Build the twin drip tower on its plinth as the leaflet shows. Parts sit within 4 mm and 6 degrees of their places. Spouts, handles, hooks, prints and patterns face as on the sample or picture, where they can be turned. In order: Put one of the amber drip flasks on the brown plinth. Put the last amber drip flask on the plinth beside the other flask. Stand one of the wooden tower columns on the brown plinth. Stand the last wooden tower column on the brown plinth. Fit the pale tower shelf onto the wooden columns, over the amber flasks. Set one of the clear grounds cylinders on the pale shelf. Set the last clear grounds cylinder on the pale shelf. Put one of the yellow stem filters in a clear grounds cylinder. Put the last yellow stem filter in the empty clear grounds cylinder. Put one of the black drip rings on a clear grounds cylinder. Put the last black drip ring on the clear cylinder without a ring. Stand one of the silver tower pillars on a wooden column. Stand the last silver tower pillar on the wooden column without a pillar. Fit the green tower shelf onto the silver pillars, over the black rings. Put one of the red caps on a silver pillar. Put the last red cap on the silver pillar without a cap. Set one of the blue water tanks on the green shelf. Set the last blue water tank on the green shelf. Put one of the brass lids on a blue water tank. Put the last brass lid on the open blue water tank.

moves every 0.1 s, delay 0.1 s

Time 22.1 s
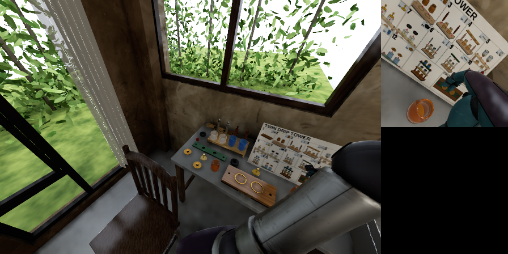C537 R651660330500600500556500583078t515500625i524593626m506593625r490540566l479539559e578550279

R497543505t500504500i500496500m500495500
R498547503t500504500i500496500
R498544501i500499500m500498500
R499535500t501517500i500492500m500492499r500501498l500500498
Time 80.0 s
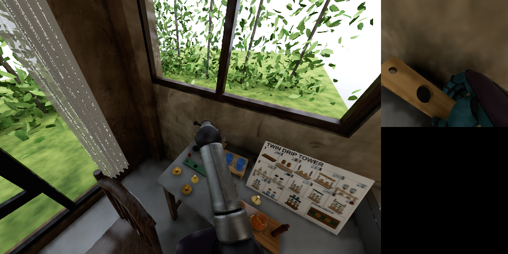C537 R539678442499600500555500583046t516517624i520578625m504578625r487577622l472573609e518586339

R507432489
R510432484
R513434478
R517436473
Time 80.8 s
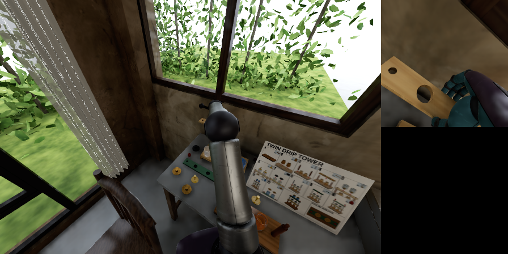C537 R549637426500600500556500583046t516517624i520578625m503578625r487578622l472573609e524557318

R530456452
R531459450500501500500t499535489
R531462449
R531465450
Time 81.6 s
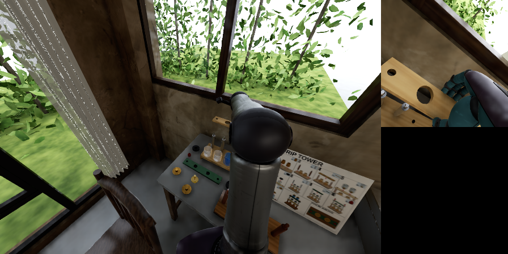C537 R567616398500600500556500583046t514517624i520578625m503578625r487578622l472573609e531541291

hold
hold
hold
hold
B495504500
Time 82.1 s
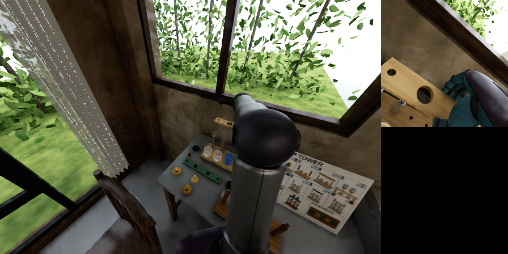C537 R568616396500600500557500582046t514517624i520578625m503578625r487578622l472573609e531540289

B485512500
B474522500
B465531500
B459536499
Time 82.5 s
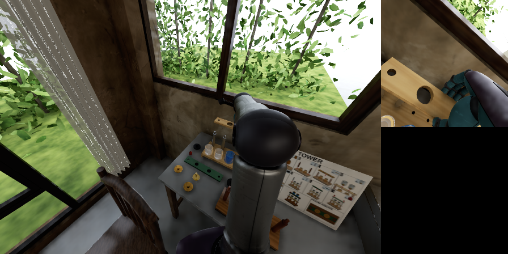C537 R568616395500600500557500582046t514517624i520578625m503578625r487578622l472573609e529540285

B457537499
B459535500
B465530500
B474522500
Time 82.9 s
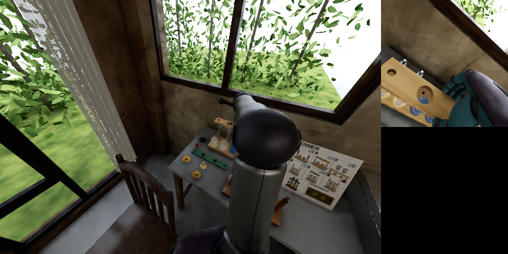C537 R568616396500600500557500582046t514517624i520578625m503578625r487578622l472573609e530540288

B485513500
hold
hold
hold
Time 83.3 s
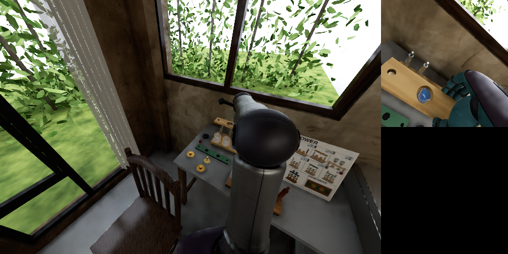C537 R568616396500600500557500582046t514517624i520578625m503578625r487578622l472573609e532541290

hold
hold
hold
Rt502535490i501479496r500495499
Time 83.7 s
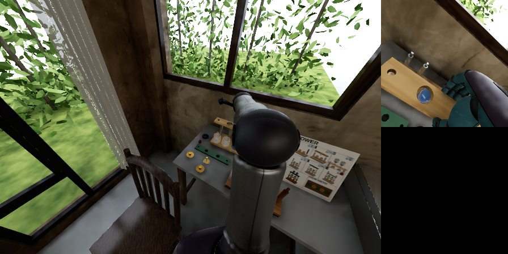C537 R568616396500600500557500582046t514517624i520578625m503578625r487578622l472573609e531540289

hold
hold
R505497491
R510496482
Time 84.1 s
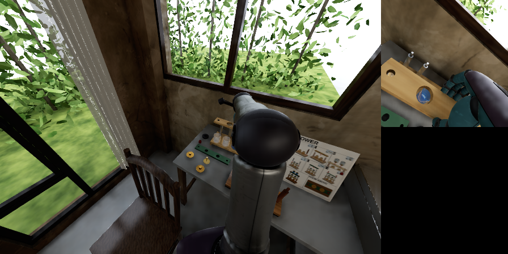C537 R568616396500600500557500583046t514517624i522577626m504578625r487578621l472573609e531540289

R519501469
R525509459
R530518451500501500500
R532523448
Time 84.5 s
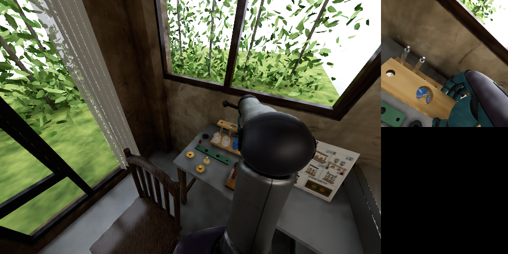C537 R574618386500600500557500582046t514517624i522577626m504578625r487578621l472573609e533538281

R532526447
R532528447500501500500
R532529447
R531530447
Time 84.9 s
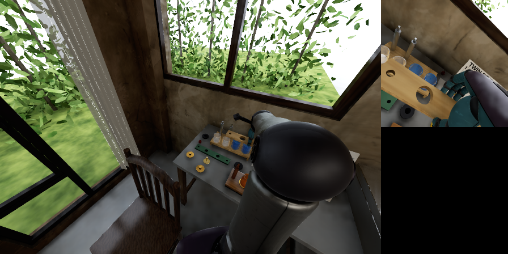C537 R585626369500600500557500582046t514517624i522577626m504578625r487578621l472573609e535537273

R529531450
R526531455t503536489i499480495
R521528466
R515524477499501499500
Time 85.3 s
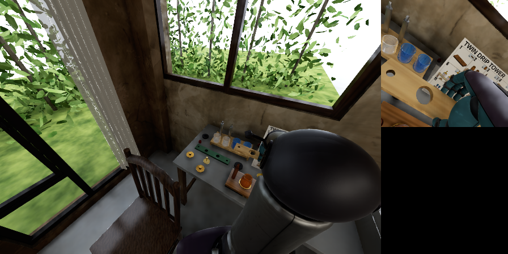C537 R594637353500600500558500582046t514517624i521577625m504578625r487578621l472573609e536536270

R508516487
hold
R501502497500500500500
hold
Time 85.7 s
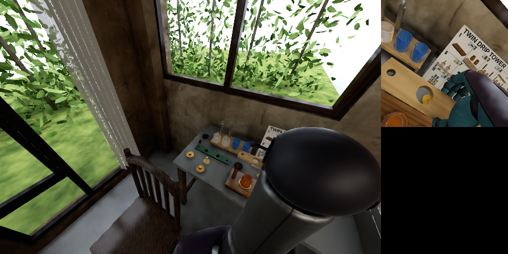C537 R597642349500600499558500581046t514517624i521577625m504578625r487578621l472573609e537537272

hold
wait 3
R500500500
R500500501
hold
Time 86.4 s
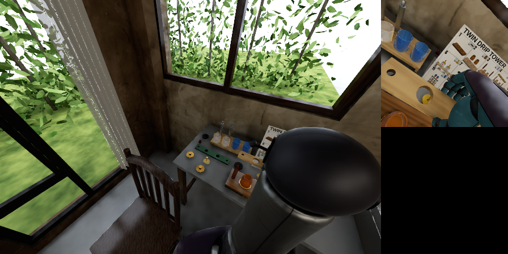C537 R597642349500600500558500581046t514517624i521577625m504578625r487578621l472573609e537537272

hold
hold
R496501493
R491502486500499500500
R486504479
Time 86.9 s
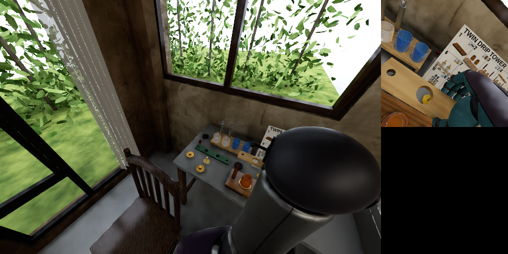C537 R596643348500600500558500581046t514517624i521577625m504578625r487578621l472573609e536536270

R484507476500498501500
R487510479
R491512485
R495509491
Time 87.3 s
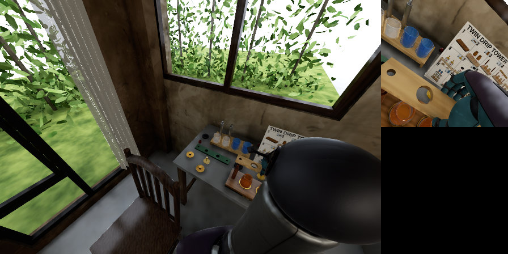C537 R591645341499600500557500582046t514517624i521577625m504578625r487578621l472573609e535536266

R498505496
hold
hold
hold
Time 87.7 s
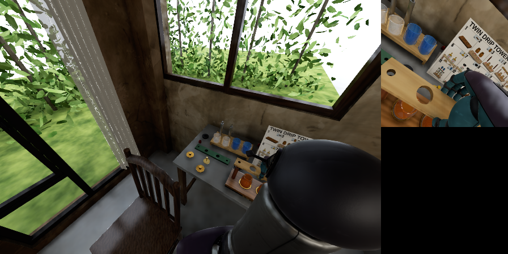C537 R590647340499600500557501582046t514517624i521577625m504578625r487578621l472573609e535536266

R500500500
R500502500
R500504500
R500505499
R500505499
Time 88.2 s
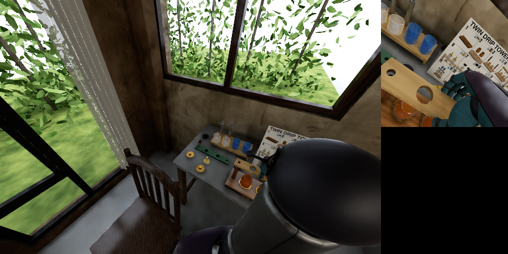C537 R590648340499600500556501583046t514517624i521577625m504578625r487578621l472573609e535536267

R500505499
R500506500
R500506500
R500506500
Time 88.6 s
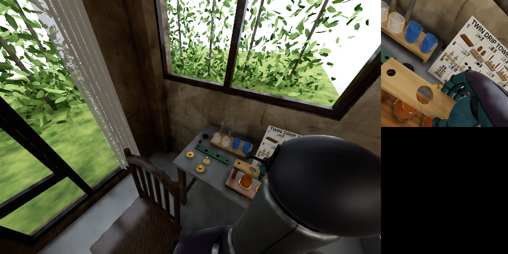C537 R590650340499600500557501583046t514517624i521577625m504578625r487578621l472573609e536536268

R500506500
R500506500
R500506500
R500506499
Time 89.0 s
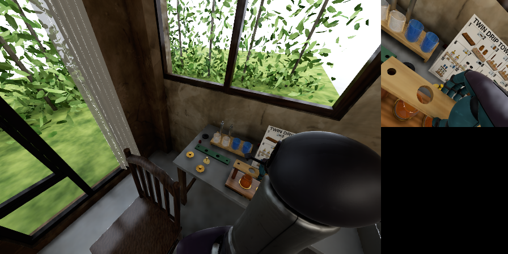C537 R590652340499600500557501582046t514517624i521577625m504578625r487578621l472573609e537536270

R500505499
R499506499
R500506500
R499506500
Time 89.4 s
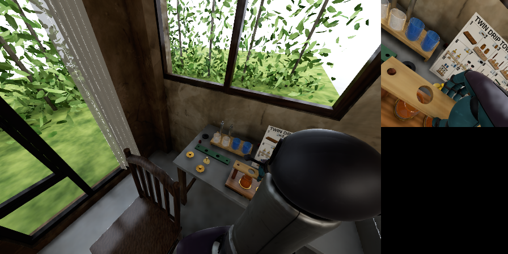C537 R590654340499600500557501582046t514517624i521577625m504578625r487578621l472573609e539537271

R500505500
R500505499
Rt504536489i499479496m501488498r500496500
hold
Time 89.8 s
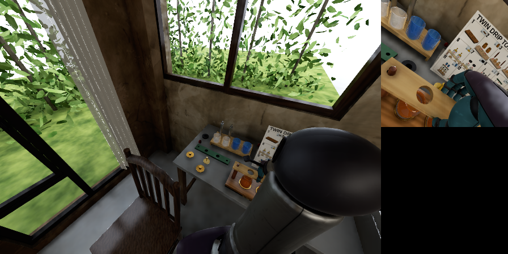C537 R590656340499600500557501583046t514517624i521577625m504578625r487578621l472573609e541537272

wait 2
Rt502528493i499484497m501491498r500497500
Rt501510499i500495500m500497500r500499500
R500500500t500499500i500501500m500501500r500501500l500501500
R500499500t500497500i500503500m500503500r500503500l500504500
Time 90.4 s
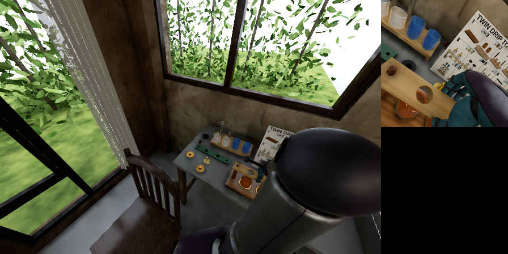C537 R590656340500600500556500583047t515516624i521578626m504578626r487578621l472573609e541537272

R499495500t500495500i500505500m500505500r500505500l500506500
R499491500500500500500t500489499i500512499m500512499r500512500l501513500
R500487500t500491500i500508500m500507500r500508500
R500485499t500495500i500503500m500503500r500503500
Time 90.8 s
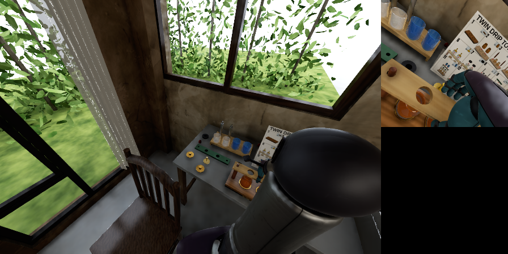C537 R590654340499600500556501583064t515508624i521586625m504587626r487587622l472583610e538537271

R500489499t500500501m500498500l500503500
Rt500502500l500502500
hold
R501499500
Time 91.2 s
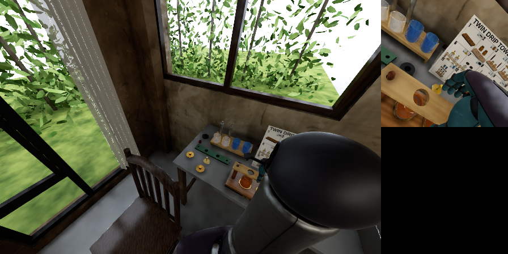C537 R590651340500600500556500583066t515506625i521587626m504587626r487587621l472589609e537536269

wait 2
Ri500501500
Rt500496501i501506501m500503500r500493499l500499500
Rt500489500i502510500m501510500r501473490l502481501
Rt500484499i503516499m501516500r502455466l506457487
